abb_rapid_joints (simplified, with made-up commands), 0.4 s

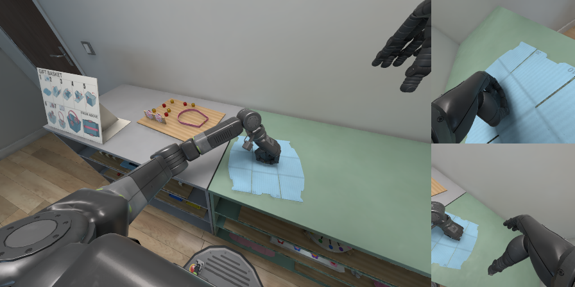R joints 118 37 -65 96 -98 108 -124, 461 -164 407, 0 0 -100, 100 0 0, 96, tips 15 -12 123, 21 106 124, 4 106 125, -13 107 122, -28 104 102. L joints 59 13 -52 77 73 -77 -40, 506 -25 2, 0 0 -100, -6 100 0, 0, tips 17 -35 107, 19 -51 108, 7 -45 63, -10 -43 56, -22 -42 51. Torso joints 279. Base. Head 22 44. Camera 95 29 509, 63 27 -73, 37 -93 -2
T_ROB_R: MoveAbsJ [118.1,36.8,-65.0,95.9,-98.0,108.5,-124.2], v10, fine, tool0;
T_ROB_R: g_MoveTo 96.0;
T_ROB_R: Set_thumb [14.9,-12.0,123.1];
T_ROB_R: Set_index [21.1,105.6,124.2];
T_ROB_R: Set_middle [3.9,106.3,125.3];
T_ROB_R: Set_ring [-12.5,106.7,121.6];
T_ROB_R: Set_little [-28.2,104.4,102.2];
T_ROB_L: MoveAbsJ [59.1,13.3,-52.3,77.0,73.1,-77.1,-39.7], v10, fine, tool0;
T_ROB_L: g_MoveTo 0.0;
T_ROB_L: Set_thumb [17.5,-35.3,106.6];
T_ROB_L: Set_index [19.1,-51.1,108.0];
T_ROB_L: Set_middle [6.8,-45.3,62.6];
T_ROB_L: Set_ring [-10.0,-43.1,55.9];
T_ROB_L: Set_little [-22.2,-41.8,51.4];
Set_torso [278.8];
Set_base [0.0,0.0,0.0];
Set_head [21.7,43.8];

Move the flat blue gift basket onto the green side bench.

T_ROB_L: MoveAbsJ [59.4,12.6,-52.6,75.2,76.7,-79.8,-47.4], v30, fine, tool0;
T_ROB_L: Set_thumb [17.5,-39.4,105.2];
T_ROB_L: Set_index [19.8,-47.1,105.5];
T_ROB_L: Set_middle [6.9,-45.4,62.4];
T_ROB_L: Set_ring [-10.1,-42.9,56.2];
T_ROB_L: Set_little [-21.7,-41.3,51.9];
